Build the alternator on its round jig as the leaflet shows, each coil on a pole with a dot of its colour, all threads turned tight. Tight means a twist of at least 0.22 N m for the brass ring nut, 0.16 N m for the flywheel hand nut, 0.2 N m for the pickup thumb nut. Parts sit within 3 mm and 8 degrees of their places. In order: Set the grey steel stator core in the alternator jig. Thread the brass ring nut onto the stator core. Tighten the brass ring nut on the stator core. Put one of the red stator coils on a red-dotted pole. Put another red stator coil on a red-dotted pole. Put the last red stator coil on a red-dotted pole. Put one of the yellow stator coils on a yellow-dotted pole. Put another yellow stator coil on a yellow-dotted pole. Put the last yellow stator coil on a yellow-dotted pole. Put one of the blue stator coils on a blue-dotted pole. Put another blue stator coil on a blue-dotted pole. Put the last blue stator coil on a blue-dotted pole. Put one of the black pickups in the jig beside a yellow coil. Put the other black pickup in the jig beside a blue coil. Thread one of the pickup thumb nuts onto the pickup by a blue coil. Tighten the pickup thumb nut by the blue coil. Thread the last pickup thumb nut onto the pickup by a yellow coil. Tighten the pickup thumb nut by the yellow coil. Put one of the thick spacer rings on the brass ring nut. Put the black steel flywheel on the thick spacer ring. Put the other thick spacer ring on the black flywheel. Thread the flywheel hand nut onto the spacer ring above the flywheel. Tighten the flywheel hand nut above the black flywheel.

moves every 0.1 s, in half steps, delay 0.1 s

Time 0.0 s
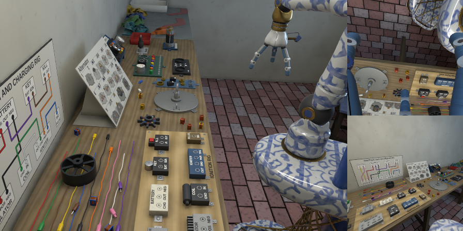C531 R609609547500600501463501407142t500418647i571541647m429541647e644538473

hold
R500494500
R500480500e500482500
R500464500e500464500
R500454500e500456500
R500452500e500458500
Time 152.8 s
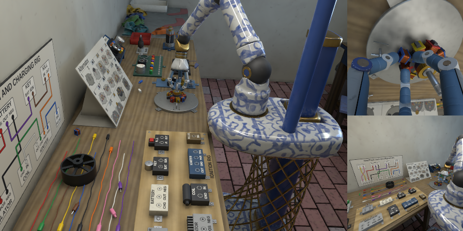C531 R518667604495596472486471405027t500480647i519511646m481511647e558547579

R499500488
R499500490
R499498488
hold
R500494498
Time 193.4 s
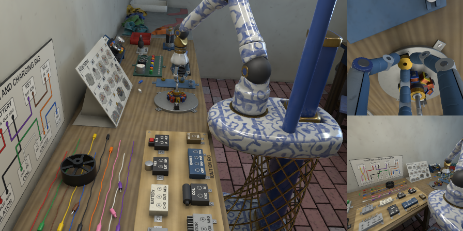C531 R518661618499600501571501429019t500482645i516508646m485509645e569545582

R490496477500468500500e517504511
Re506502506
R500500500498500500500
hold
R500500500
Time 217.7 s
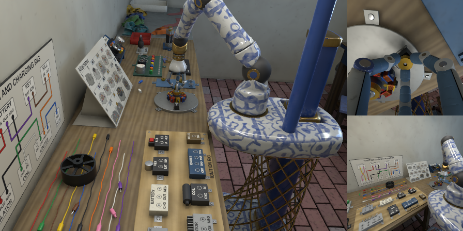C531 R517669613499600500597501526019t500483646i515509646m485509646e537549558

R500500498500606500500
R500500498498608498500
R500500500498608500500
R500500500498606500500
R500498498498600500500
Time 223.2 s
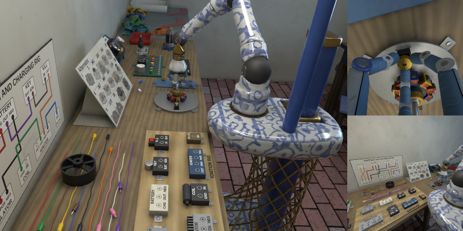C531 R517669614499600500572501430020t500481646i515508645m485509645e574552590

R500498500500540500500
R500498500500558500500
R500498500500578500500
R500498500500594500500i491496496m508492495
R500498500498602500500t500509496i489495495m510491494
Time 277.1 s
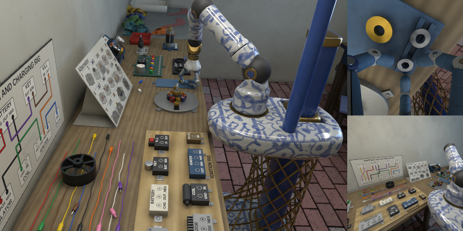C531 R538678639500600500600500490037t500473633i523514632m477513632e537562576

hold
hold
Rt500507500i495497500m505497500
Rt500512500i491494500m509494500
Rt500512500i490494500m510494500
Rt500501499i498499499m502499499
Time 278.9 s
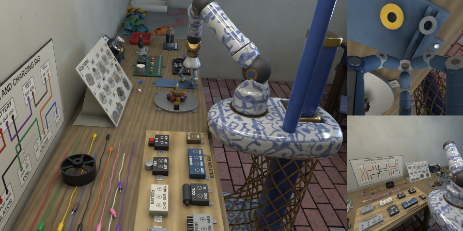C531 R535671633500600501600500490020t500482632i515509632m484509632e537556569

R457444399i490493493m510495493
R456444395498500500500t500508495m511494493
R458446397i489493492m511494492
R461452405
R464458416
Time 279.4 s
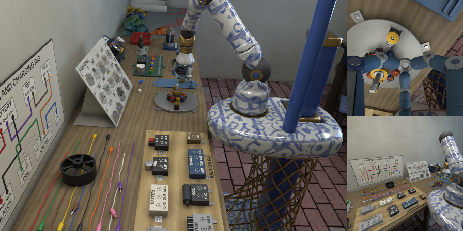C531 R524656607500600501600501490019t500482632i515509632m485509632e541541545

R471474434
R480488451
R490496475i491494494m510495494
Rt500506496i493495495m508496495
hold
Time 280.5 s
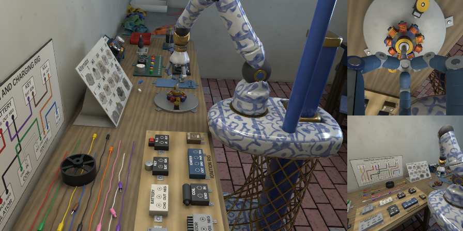C531 R517650591500600500600500490019t500482632i515509632m485509632e546536534

R496508500
R498508502502500500500
R498508502
R498508500
R498508500
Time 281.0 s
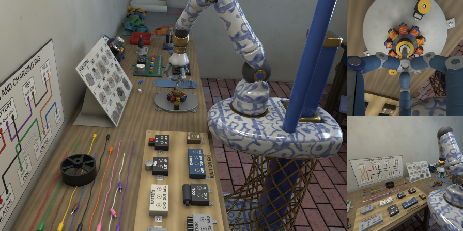C531 R517652592500600501599500490019t500482632i515509632m485509632e544537534

R500510500
R500512500
R500512500
R500510500
R500510500
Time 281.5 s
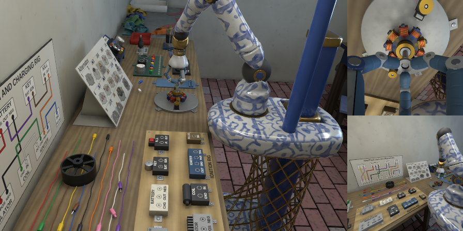C531 R516655592500600501600500490019t500482632i516509632m485509632e542538535

R500510500
R500510500
R500512500
R500512500
R500510500
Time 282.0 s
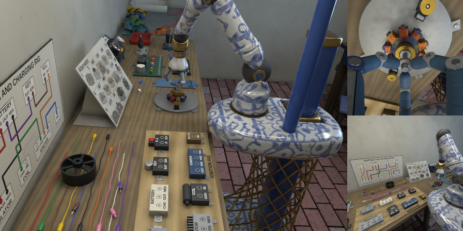C531 R516658592500600501600500490019t500482632i516509632m485509632e541539536

R500510500
R500510500
R500510500
R500510500
R500512502
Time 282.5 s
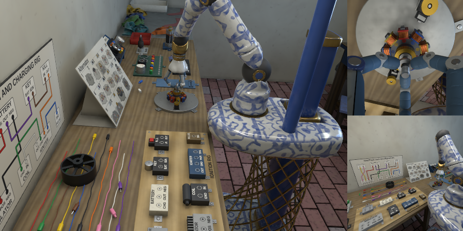C531 R516661591500600500600500490019t500482632i516509632m485509632e539541537

R500512502
R500510500
R500510500t500507496i492494495
R500510500t500506496i493495496
hold
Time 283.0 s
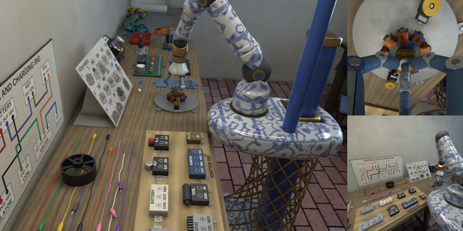C531 R516664592500600500599500490019t500482632i516509632m485509632e538542538

hold
hold
Rt500503498i496497498m504498498
R500498500t500500501i499500500m501500500
R500496500t500499500i501501500m499500500
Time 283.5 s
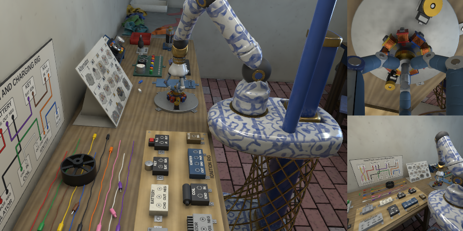C531 R516665592500600501600500490020t500482632i516509632m485509632e537543538

R500490500t500498500i502501500m498501500
R500470500t500497500i503501500m497502500
R498446498t500493500i507504500m493504500
R493430488t500488500i511506500m489506500
R482432473500498500500t500486504i514508507m486508507
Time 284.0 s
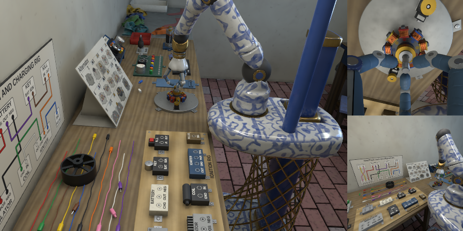C531 R516656591500600501599501490030t500477632i520511632m480512632e541539536

R460460441498492500500t500485511i515509513m487507511
R439490410498488502500t500482513i512507511m484509513
R428504395498486504500t500481509i516509507m484509508
R430506393498484504500t500483504i516509503m483510504
R430506393496482506500t500483501i518510502m484510501
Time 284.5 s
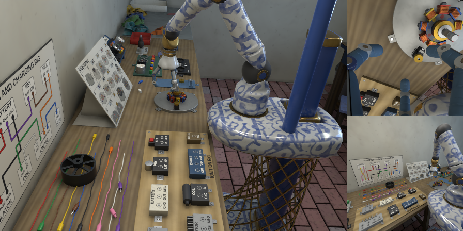C531 R502649571497600500600503499083t500450646i542524646m457525646e547535525

R430506395496482506500t500482499i517510500m484510500
R430506393498480506500t500483500i516510500m484509500
R428506391499478508500t500482500i515509500m484509500
R428504393497480508500t500489500
R430504395497480508500t500494500
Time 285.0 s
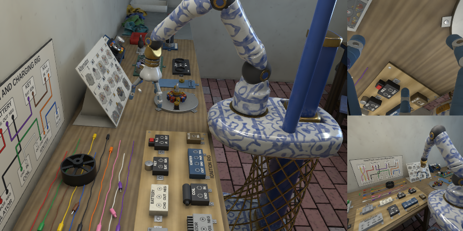C531 R482651542492600498598508518142t500422647i569540647m431540647e545538514

R430506395499478508500t500498500i501500500
R428506395499478510500
R428506395499480510500
R428504395499480510500
R428504393501480508500
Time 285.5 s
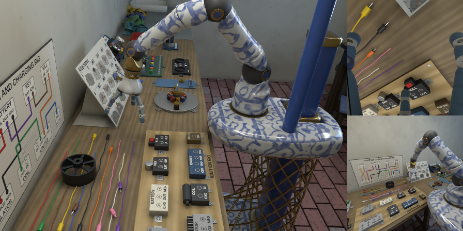C531 R463653513486599495592515536142t500418647i571541647m429541647e540545503

R428506395501480508500
R426506393501480510500
R426504393499482510500
R428504395499484508500
R429506399501486508500
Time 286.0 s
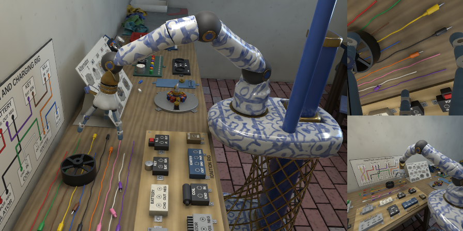C531 R444654484481598493583520552142t500418647i571541647m429541647e532558492

R433506409500488506500
R446504426500490506500
R467502458
hold
hold
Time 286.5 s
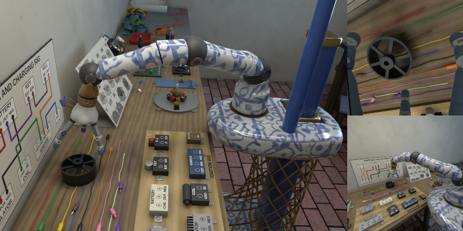C531 R431655465478597492578522559142t500418647i571541647m429541647e523577487

hold
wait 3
R500498502
hold
hold
hold
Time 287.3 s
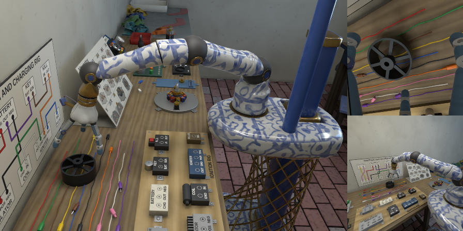C531 R431655466478597492578523558142t500418647i571541647m429541647e523577488

B500503500
B500512500
B499523500
R500500496500500500500 B499529500
B499527500
B500518500
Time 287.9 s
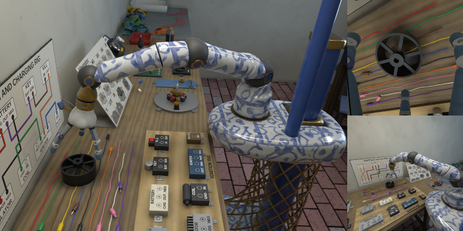C531 R431655457478597492578523558142t500418647i571541647m429541647e523577479

hold
hold
hold
hold
hold
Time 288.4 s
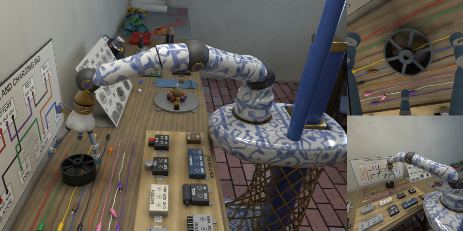C531 R431655453478597492578523558142t500418647i571541647m429541647e523577475

hold
R506518494500500496500
R509536487502500494500
R505530490
hold
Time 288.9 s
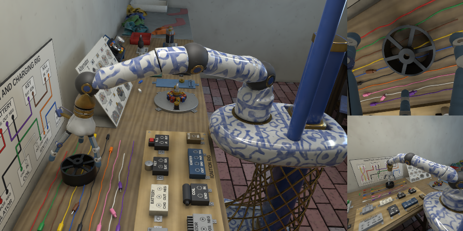C531 R432659452480598492579521558142t500418647i571541647m429541647e522580474

hold
hold
Rt500503500i497499500m503498500
R500502502t500505500i496498500m505497500
R498506502
R498508502t500504499i497498499m503498499
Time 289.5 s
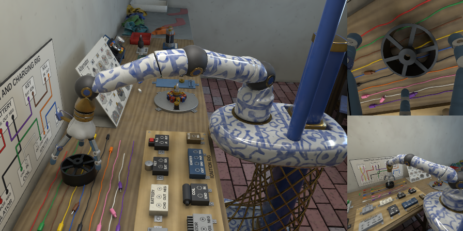C531 R432660451480598492579520558142t500421647i568539647m432539647e522581474

R498506502t500503500i497498500m503498500
R498506502t500503500i497498500
R498506502t500501501i497498501m503498501
R498508500t500507501i490494502m510494502
R500510500t500499500i499500500m501500500
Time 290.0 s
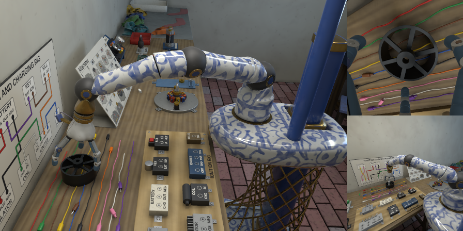C531 R431663452480598492579520558131t500426647i564537647m436537647e521582474

R500510500t500506501i492496501m508496501
R500510500t500498499i504503498m495503498
R500510500
R500510500
R500510500
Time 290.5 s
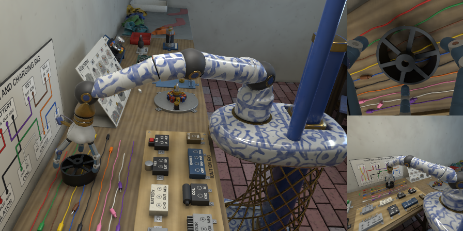C531 R431665452480598492579520558125t500428647i560535647m439535647e521583474

R500510500m499500500
R500510500i501500500
R500510500
R500510500
R500510500
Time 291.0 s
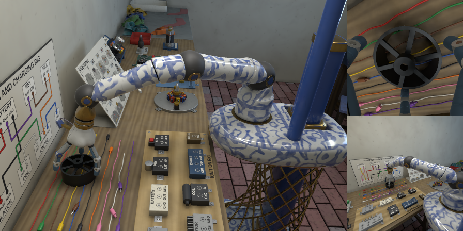C531 R431668452480598492579520558130t500427647i563536646m437536646e521585474

R502510500
R502510500
R500510500
R500510500
hold
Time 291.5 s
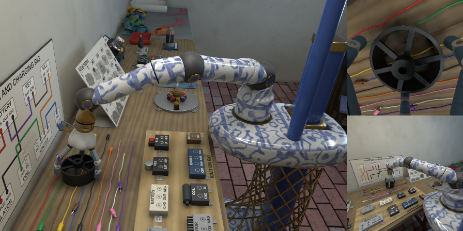C531 R431671452480598492579520558130t500427647i563536646m437536646e520586474

hold
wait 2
Rt500503500i497498500m503499500
Rt500509500i492495500m508496500
Rt500512500i489494500m511494500
Ri489494500m511494500
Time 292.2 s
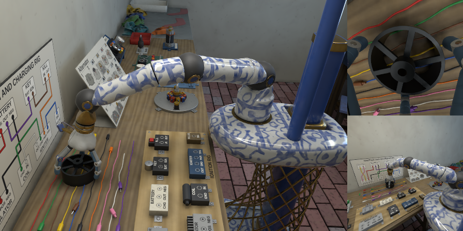C531 R431672452480598492579520558123t500430647i560535646m440535646e520586474

Rt500500501i498499501m501499501
Rt500506502i485492502m513492502
R500500500t500518501i471483499m528484499
Rt500528500i462478495m538478495
Rt500527499
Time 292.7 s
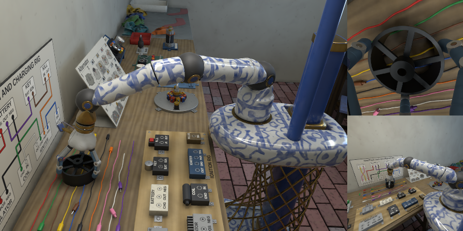C531 R432672452480598492579520558111t500435647i555531647m445531647e520586474

Rm536479495
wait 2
R500474502
R505448510
R518428531498502500500
R534424554498504500500
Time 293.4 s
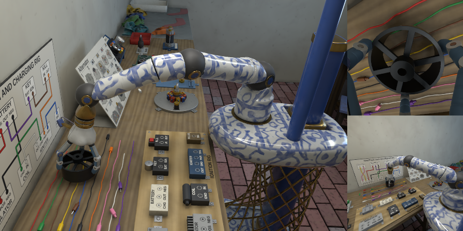C531 R432666453481598492579520558110t500436647i554531647m446531647e521583474

R548434577500506500500
R557450594502506498500
R564460604500508498500i464477494
R564462606500508498500
R566464606502508498500
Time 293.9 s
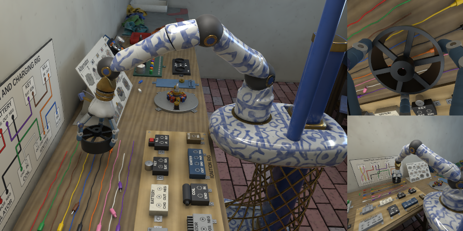C531 R446652475480598492582521553110t500436647i554531647m446531647e532558480

R564464604502508498500
R564464606502510498500
R564464606500510498500
R564466604500510498500
R562466604502510498500
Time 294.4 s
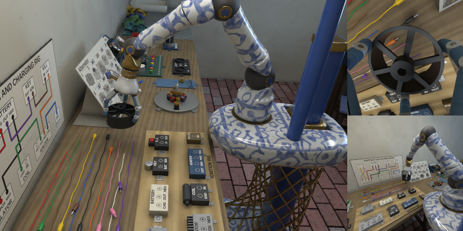C531 R463644503480598494586521546110t500436647i555531647m446531647e544541492

R562466602502510498500
R564464604500510500500
R564464606500510500500
R562466604500510498500
R562466604502510498500
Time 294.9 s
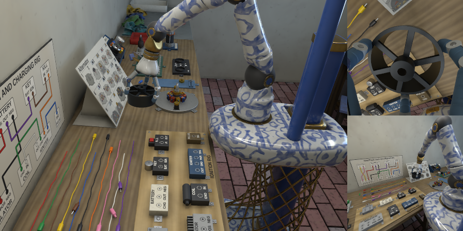C531 R480636531479598496590521539110t500436647i555531647m446531647e556531505

R562466604502510498500
R562464604500510500500
R562464604500510500500
R562466604502510498500
R562466604502510498500
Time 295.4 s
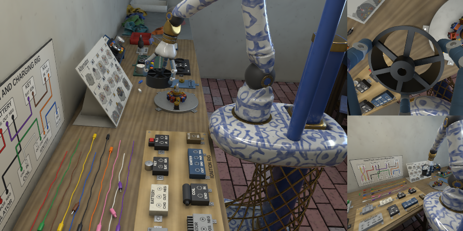C531 R497628558479598498593521530110t500436647i555531647m446531647e566527515

R560466602502510500500
R560472604502510500500
R559496600500508500500
R553524590500508500500
R532566558502506500500
